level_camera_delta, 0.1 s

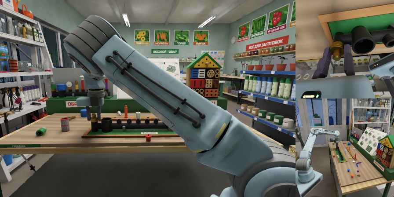R -217 203 651, 0 100 0, 99 0 11, 30. Base. Camera 288, 0 18 98, 100 0 0

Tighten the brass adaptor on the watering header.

R501499500501500500514 B500500500
